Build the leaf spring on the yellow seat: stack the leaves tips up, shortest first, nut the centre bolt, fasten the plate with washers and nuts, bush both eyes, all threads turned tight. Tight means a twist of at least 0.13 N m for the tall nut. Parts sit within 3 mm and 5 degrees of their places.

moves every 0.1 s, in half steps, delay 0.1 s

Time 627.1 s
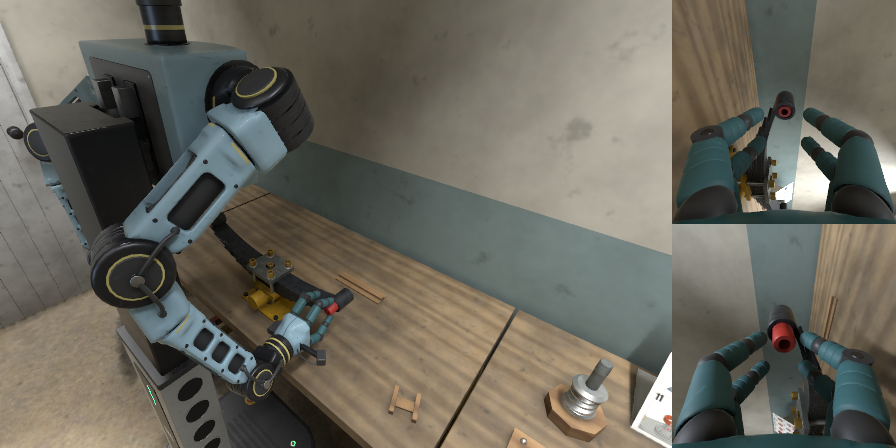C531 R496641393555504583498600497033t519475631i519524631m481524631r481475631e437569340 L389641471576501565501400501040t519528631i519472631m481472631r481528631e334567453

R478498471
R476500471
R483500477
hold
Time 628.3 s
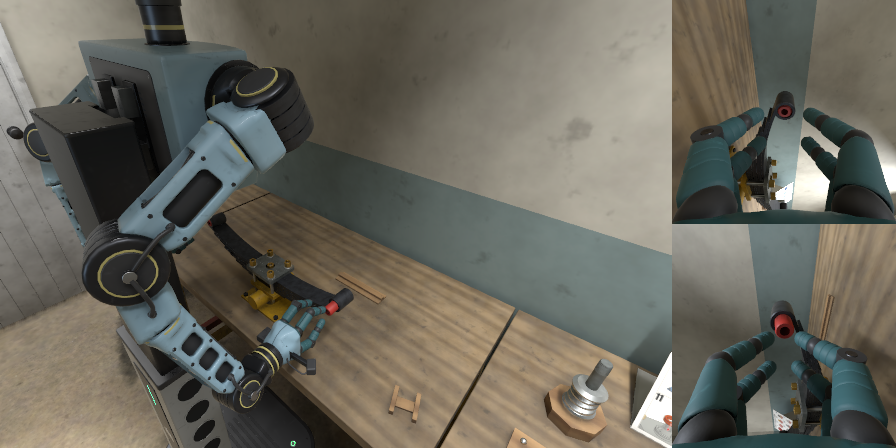C531 R491640388555504583498600497019t519484631i519518631m481515631r481484631e436567340 L389641471576501565501400501040t519528631i519471631m481472631r481528631e334567453

Rt500505500i500496501m500494500r500506500
Rt500505500i500496500m500494500r500506500
Rt500505500i500494500m500494500r500506500
Rt500505500i500494500m500494500r500506500
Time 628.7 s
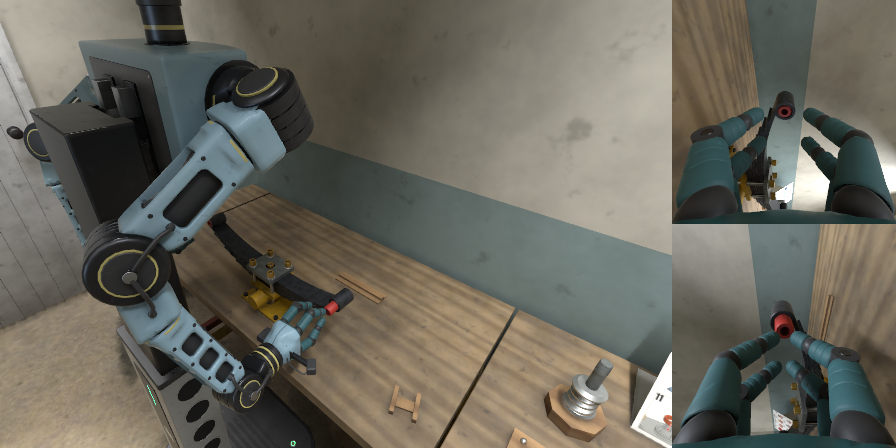C531 R491640388555504583498600497009t519489631i519514631m481509632r481491631e436567340 L389641471576501565501400501040t519528631i519472631m481472631r481528631e334567453

Rt500505500i500495500
R504500501t500504500i500494500
R506500506i500494500
R511500510t500504498i500492497m500491496r500510496
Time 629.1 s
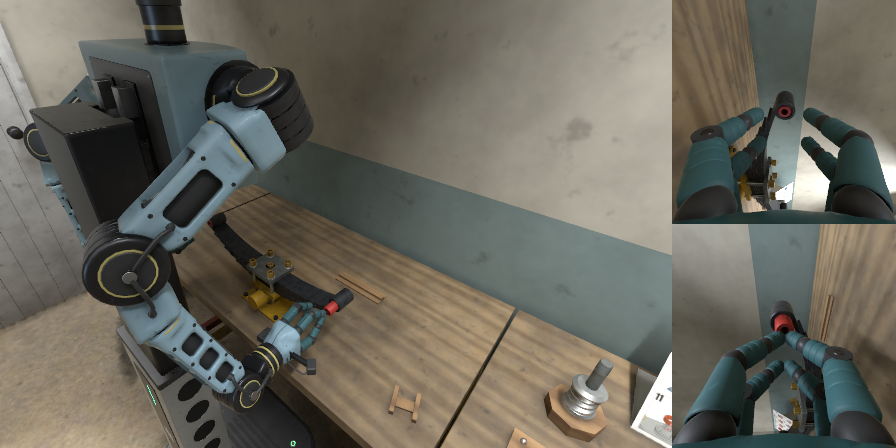C531 R492640388555504583498600497000t519494631i519508632m481507632r481493632e436567340 L389641471576501565501400501040t519528631i519471631m481472631r481528631e334567453

R514500515t500509496i500486493m500484492r500516492
R516500516t500504498i500494497m500492496r500508496
R516500516i500496498m500493497r500506497
R516502516i500496498m500494497
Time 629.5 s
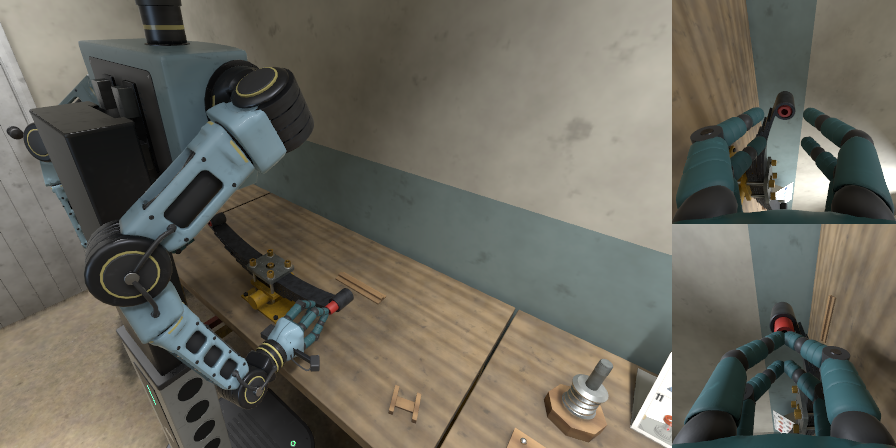C531 R493640390555503583498600497000t519495631i519507631m481506632r481494632e436567340 L389641471576501565501400501040t519528631i519471631m481472631r481528631e334567453

R516502516
R516500516t500505498i500491496m500490495r500510495
R514500513t500511494i500482490m500481489r500520489
R513500511t500517490i500475484m500473483r500527483
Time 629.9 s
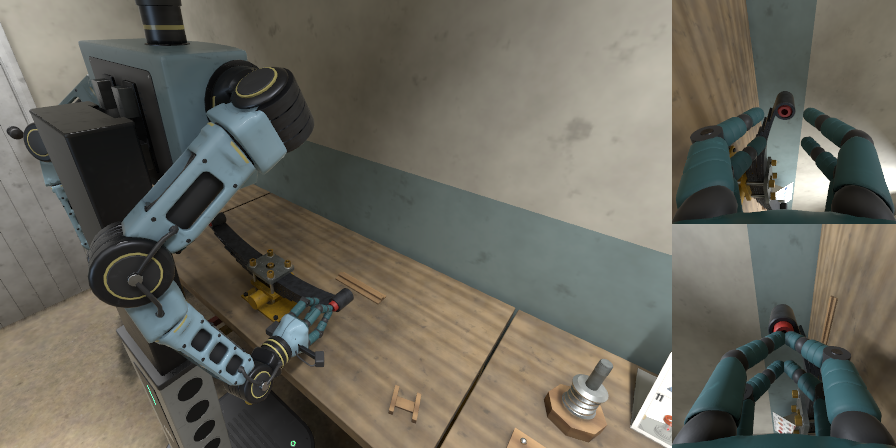C531 R495641393555503583498600497000t519495631i519507631m481506632r481494632e437568340 L389641471576501565501400501040t519528631i519471631m481472631r481528631e334567453

Rt500516491i500475485
R507500505r500526484
hold
Ri500476486m500475484
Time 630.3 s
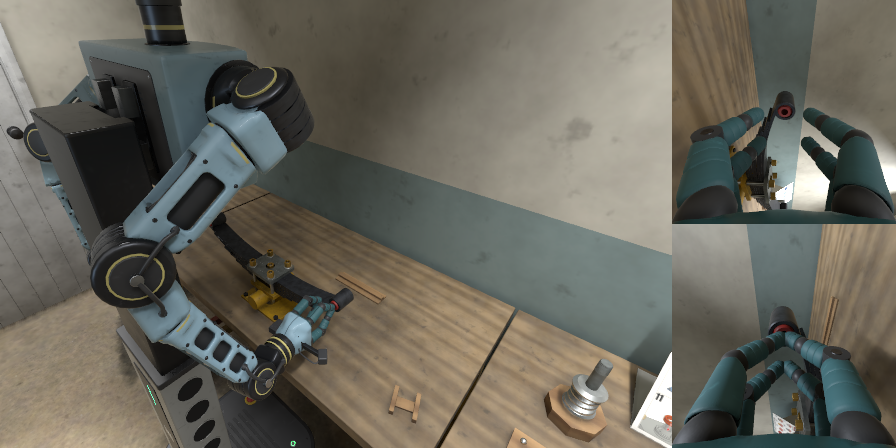C531 R496640394555504583498600497000t519496630i519506631m481505631r481495631e437569341 L389641471576501565501400501040t519528631i519472631m481472631r481528631e334567453

R499502497t500506496i500486492m500485491r500515491
R494502492t500488500i500507499m500507498r500493498
R486500478t500480501i500521501m500522500r500477500
R483500464t500478501i500523501m500524500r500476500
R485500446t500483501m500519501
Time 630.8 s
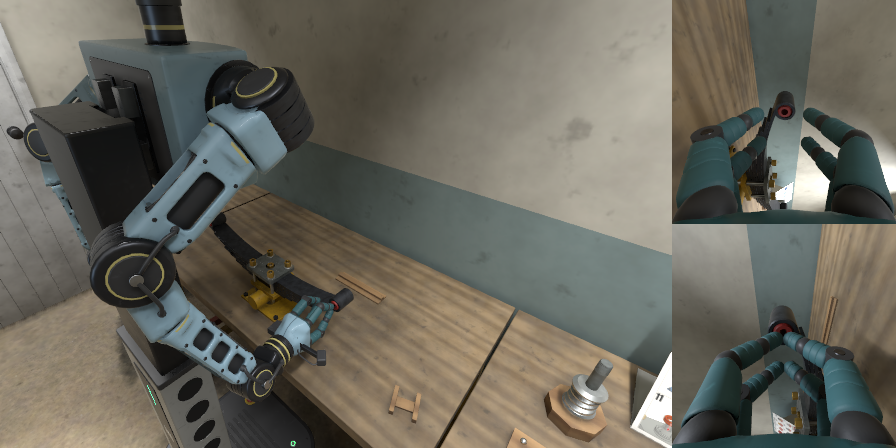C531 R496641392555504583498600497007t519487630i519511630m481510630r481490630e437568340 L389641471576501565501400501040t519528631i519472631m481472631r481528631e334567453

R489500433t500492500r500491500
R498500432
R506502441i500501500m500501500e505502498
R509500461
